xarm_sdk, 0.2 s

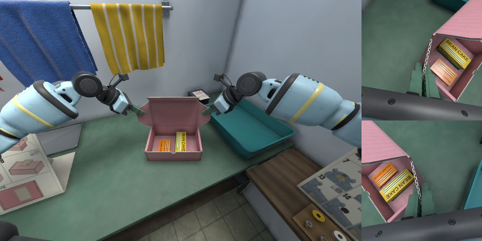R 648 -47 956, 26 57 -78, 90 -43 -1, 3. L 611 233 961, 40 -50 -77, -77 -63 1, 3. Base. Head 7 41. Camera 210 10 1282, 75 9 -66, 12 -99 0
right.set_servo_cartesian([647.9, -47.2, 956.0, -179.0, -38.6, 64.0])
right.set_gripper_position(25)
left.set_servo_cartesian([610.5, 233.1, 960.6, 179.2, -39.8, -50.1])
left.set_gripper_position(25)
base.move(0.0, 0.0, 0.0)
head.move(6.9, 41.3)

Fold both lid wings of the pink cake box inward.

right.set_servo_cartesian([638.9, -43.6, 957.2, -179.3, -38.7, 55.6])
right.set_gripper_position(40)
left.set_servo_cartesian([602.8, 228.4, 961.8, 179.2, -39.8, -41.9])
left.set_gripper_position(42)
head.move(6.8, 41.3)
